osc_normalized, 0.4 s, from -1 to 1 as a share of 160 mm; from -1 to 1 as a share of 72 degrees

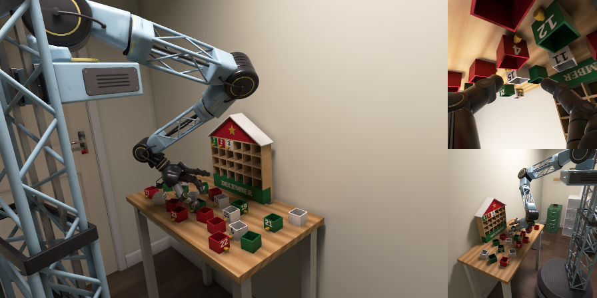R 480 14 104, 38 -54 -75, 91 38 18, 59, tips 0 -43 176, 30 124 157, 0 40 178, -30 124 157. Camera -294 -697 562, 78 57 -25, 57 -82 -7

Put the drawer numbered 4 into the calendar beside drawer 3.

[0.005, 0.017, 0.003, 0.005, -0.003, -0.173, 0.21, 0.000, 0.000, 0.000, 0.000, 0.000, 0.000, 0.000, 0.000, 0.000, 0.000, 0.000, 0.000]
